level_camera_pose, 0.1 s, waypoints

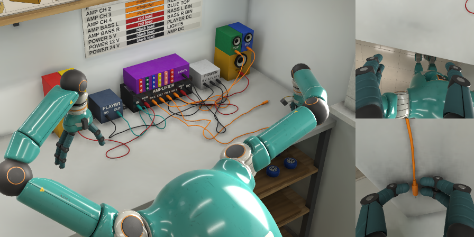R 522 1231 1814, 15 99 5, -26 -1 96, 19, tips 0 -19 129, 12 17 130, -12 18 131. L -270 973 1261, 0 100 0, 73 0 69, 126, tips 0 75 145, 12 -74 147, -12 -74 147. Base. Camera 1231, 1 56 83, 100 -2 0
R630808704515599505474499596019t500500500i500500500m500500500 L433743565500600500573500569126t500500500i500500500m500500500 B500500500

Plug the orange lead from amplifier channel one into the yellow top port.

R630809703515599505474499596013t500505501i500497501m500496500
